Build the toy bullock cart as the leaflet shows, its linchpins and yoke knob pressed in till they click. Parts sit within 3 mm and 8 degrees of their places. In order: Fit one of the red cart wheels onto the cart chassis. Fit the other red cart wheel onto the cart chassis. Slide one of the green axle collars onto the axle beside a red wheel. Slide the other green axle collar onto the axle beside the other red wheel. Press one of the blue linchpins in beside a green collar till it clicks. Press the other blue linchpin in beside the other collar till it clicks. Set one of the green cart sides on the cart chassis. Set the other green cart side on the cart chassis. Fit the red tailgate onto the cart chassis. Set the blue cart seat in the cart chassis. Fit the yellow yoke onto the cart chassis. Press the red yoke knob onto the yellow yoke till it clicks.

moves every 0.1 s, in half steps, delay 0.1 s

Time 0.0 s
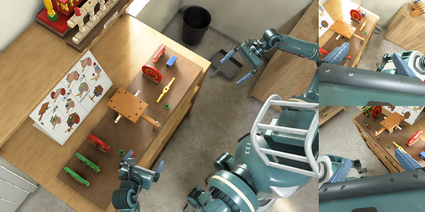C566 R593789417434563459451504587110e700778432 L507782323532558575594492466110e523800236

hold
B505499504
B516498514
B531497526
B544496536
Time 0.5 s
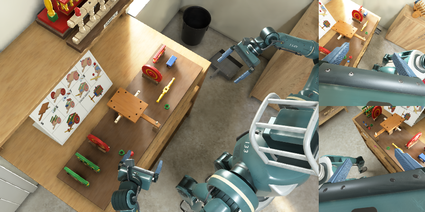C566 R588789420435563458448504585110e697778435 L505782323530558576595492469110e522800237

B552496543
B555496546
B552496543
B543496536
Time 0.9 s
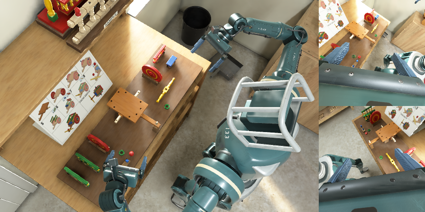C566 R559789431441563449437504578110e667778459 L489782324520558579598492481110e519800240

B530497526
B516499514
hold
hold
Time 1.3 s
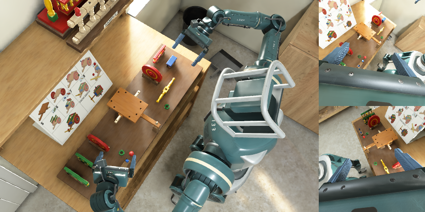C566 R543789436445563445432504573110e645778473 L481782324515558580599492488110e516800243

hold
hold
hold
hold
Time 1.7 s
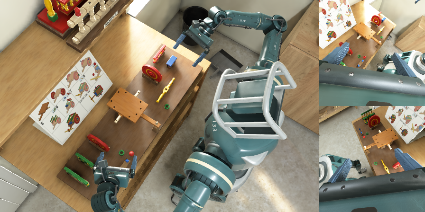C566 R544789435445563446432504574110e646778473 L482782324515558580599492488110e517800243

hold
R491518504501514496460 L489524502500500500460
R482538511501528494460 L476550505500498500460
R479546514502534492460 L472562507496490499460
R479546514502536492460 L472562509494482499460
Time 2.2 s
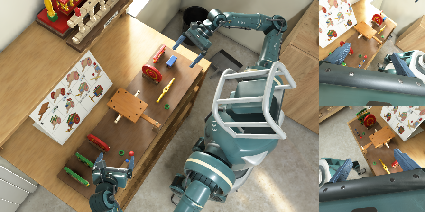C566 R542793436441565452440505580101e646778473 L479787324514558580599492488101e517802243

R481546514502534492460 L471562512490474498460
R481546514504534493460 L471560514488468498460
R481546514504534493466 L474558517488466500467
R481544513502534492500 L476558518490466500500
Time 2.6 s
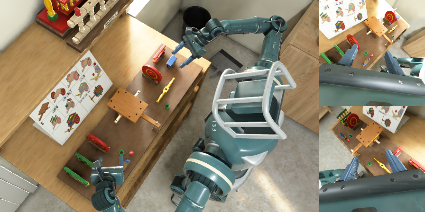C566 R538804439434569470464507593065e646779473 L472801327501563578599490507065e521807243

R481544513502536492500 L478556520490466498500
R481546514502536492500 L479556524488466498500
R483546515502534492500 L482556529488466498500
R483546515502534492500 L483552531490466498500
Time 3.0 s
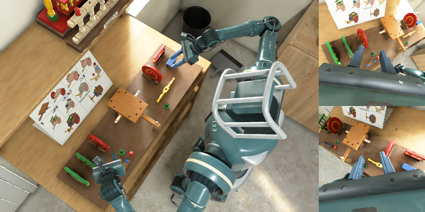C566 R533814442433573488490507599040e640782474 L467814332482569570594490534041e522807242

R483546515504536493500 L485550534488466498500e467454500
R483544515504536493500 L489550534488466498500e457452510
R485544515502534492500 L491546535490466498500e459500530
R485544513501534494500 L492542537490468498500e463552554
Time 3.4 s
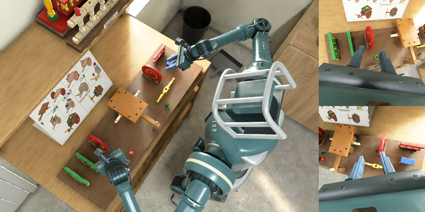C566 R530824445437577507517505598040e631788476 L464826339467576556581493558041e516799243

R485542511501534494500e449522498 L494542542490468500500
R485544511502534492500 L495540544488466500500
R487542512504532493500 L500534543490470498500
R490538510501528494500 L501526535492474498500
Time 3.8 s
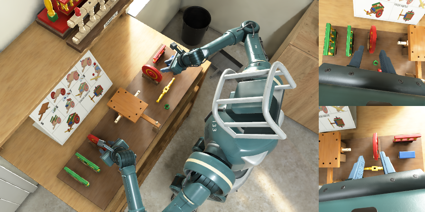C566 R526833448445580523542502591040e620793475 L462835348455580540564497577041e508813257

R493522507501518496500 L500516518494484499500
R498506502
hold
hold
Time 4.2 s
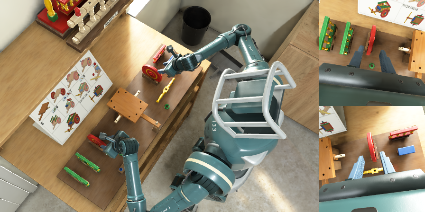C566 R524839450452582531554500584040e614797474 L462839353452582531554500584041e506820267

R489520506 L490520508
R477544514 L476542516
R470558516 L469556520
R468560518 L467560520
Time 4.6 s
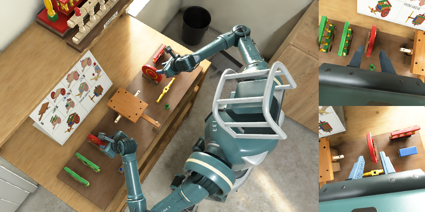C566 R522843451452582531554500584040e613799473 L460843354452582531554500584041e506821269

R472552517 L472552517
R479538512 L479538514500502502500
R491520506 L488518508
R498506502
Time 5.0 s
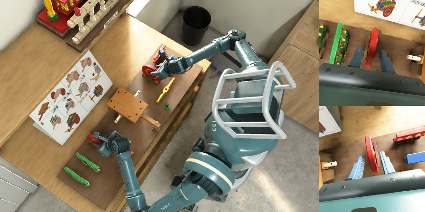C566 R516855455452582531554500584040e609804471 L453855358452582531554500584041e507825273

hold
hold
R500500500500500500460 L500500500500500500460
hold
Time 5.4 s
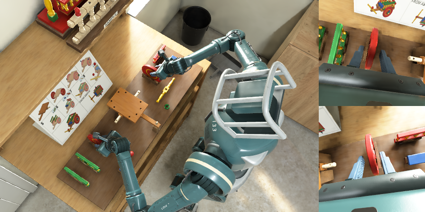C566 R516856455452582531554500584040e609804471 L453855358452582531554500584041e507825273

hold
hold
hold
hold
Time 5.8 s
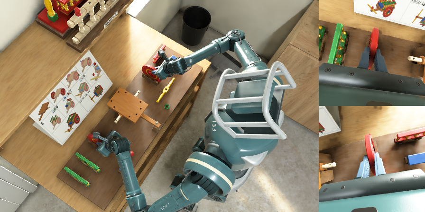C566 R516856455452582531554500584014e609804471 L453855358452582531554500584014e507825273

R500494500 L500496500
R500472500e497482505 L500474500
R498448498 L500448500
R496446491 L505444507
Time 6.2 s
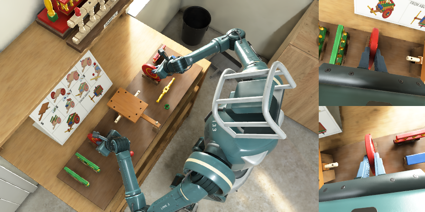C566 R516851455452582531554500584013e609803471 L453851358452582531554500584014e507825273

R490460480 L513460519
R474488456 L529488540
R462514433 L545512560
R457534422 L553530572
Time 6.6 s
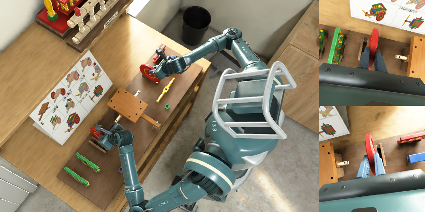C566 R512846447452582531554500584013e604801471 L458845365452582531554501584014e504824278

R457540422e428530461 L552536574502500500500
R464532438 L543532558
R476522456 L531524539e502510529
R489512475 L516512520e495498513
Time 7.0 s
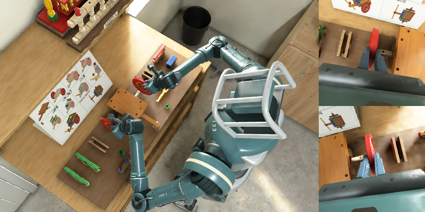C566 R503853433452582531554500584013e589807463 L468852379451582531554500584014e506831290

L505504507
hold
hold
hold
R498500500498500502500 L502498500502500498500
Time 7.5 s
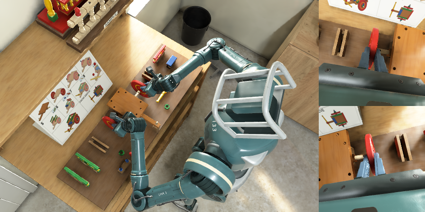C566 R502854431452582531554500584013e587809461 L469854380452582531554500584014e505831292

R496498497 L505498505
R495498493 L507500507
R494500491 L506500509500498500500
R494500491 L506500509e494496507
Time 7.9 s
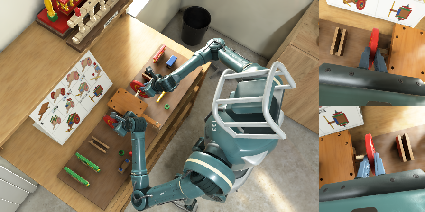C566 R501854430451582530554501584013e586809461 L470853382452582532554499584014e506831293

R494498491 L506498509e493494505
R494498491500500502500 L506498509e495496505
R494498489 L508498512e496498507
R494500489 L508498512e496498507
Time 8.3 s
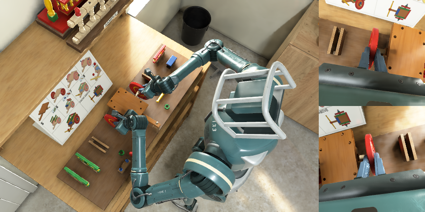C566 R500854427451582530554502584013e585809460 L471854384452582531553499585014e504831295

R494498491 L506498509e497498505
R494498491 L506498509e497498505
R494498491 L508498510e496498507
R494498489 L508498510e496496507
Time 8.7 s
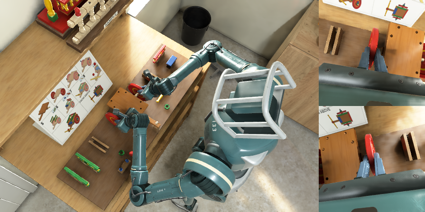C566 R499854425451582530554502584013e583810458 L473853386452582531553499585014e504830296

R494498489 L506498509e497496505
R494498489 L506500509e496498507
R494500491 L506500509e496498507
R494498491 L506498509e496498507
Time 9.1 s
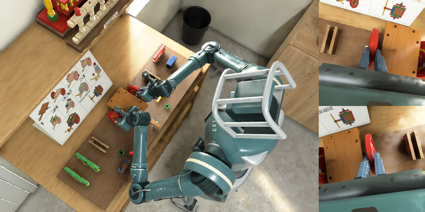C566 R497854423451582530554502584013e581810457 L474854388452582531553499585014e503830298

R496498491 L506498509e496496507
R496498491 L508498510e496496507
R494498491 L506498509e496498507
R494500489 L506498509e497498505
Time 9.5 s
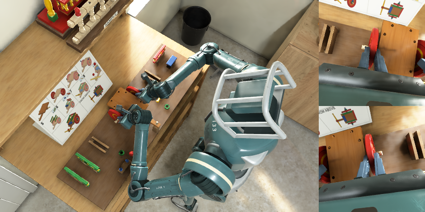C566 R496854421451582530554502584013e579810455 L475853390452582531553499585014e502829300

R495498493
L502498502
hold
hold
R500500498500498500533 L502500500502502500532
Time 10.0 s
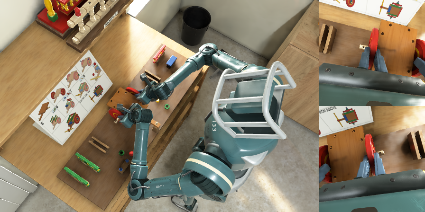C566 R495854420451582530554502584013e578810454 L476853391452582531553499585014e502828301

hold
hold
hold
hold
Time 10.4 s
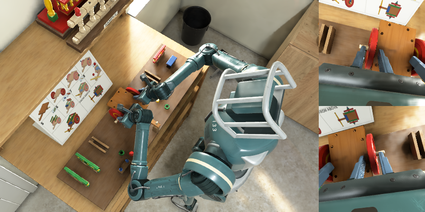C566 R495854420451582530554502584039e578810454 L476853391452582532554499584037e502828301

hold
R504494499 L503492496e492492498
R513478495500502500500 L513472488e479476494
R531466488502504502500 L521456476e473468484
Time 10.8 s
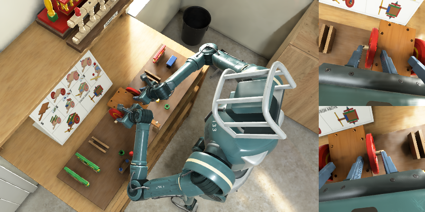C566 R496853420451582530554502584046e578810454 L477852391452582532554499584046e501828301

R555472479505508505500 L529458459e474464468
R572488476505510505500e511490515 L526474440e484470448
R582508480505510505500e508472520 L512502423
R584524486507510507500e504466519 L497530414498500498500
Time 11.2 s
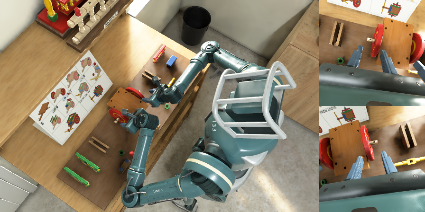C566 R509848415450579535558501581046e580809457 L482845380452581532554499584046e496821293

R583536492507510507500e499470514 L491548413
R578544497507510506500e494478507 L490554416498500500500
R571546500505510503500e492486500 L491556423
R563542501505508503500e489492496 L493550433
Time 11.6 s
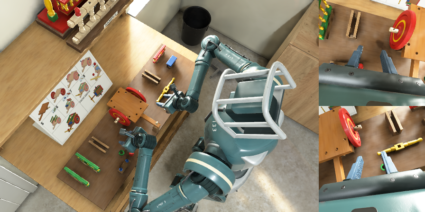C566 R527857414449574543564500577046e580803460 L480855361452582531554499584046e501817271

R547534501504506503500e487494493 L494540448
R530522502502504502500e489494494 L495526466
R514510501e493494496 L497512485
L501504496
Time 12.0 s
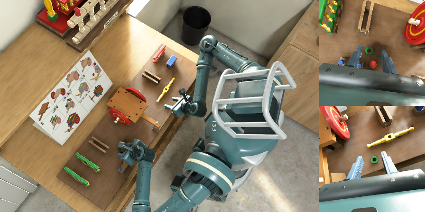C566 R536863414449572547567500574046e578801459 L479863351452582531554499584046e505811259

hold
hold
R495520503e491498494 L495518503
R493540507e486496491 L491538506
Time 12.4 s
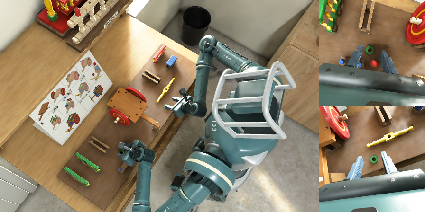C566 R536863414449572546567500574046e577801459 L479863351452582531554499584046e506811259

R490552508e484502487 L489554506
R490556510e483504482 L489556506
R493542507e484502487 L493542507e495506513
R495522503500500500500e489500492 L495522505e479484512
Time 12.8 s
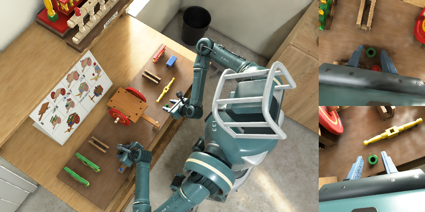C566 R534875416449572547568500574046e574801456 L477875352452582531554499584046e507816261

R498514502e493500494 L500514508500502500500e462462519
R497514504e493500494 L499514504e447442528
R498510502e495500495 L495510495e457444522
R500504500 L495506493498498500500e480472510
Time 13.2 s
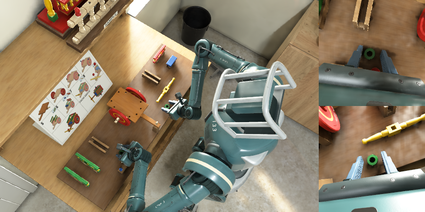C566 R533878417449572547568500574046e572801455 L476878354452582532554500584046e499808266

L501502496
hold
hold
hold
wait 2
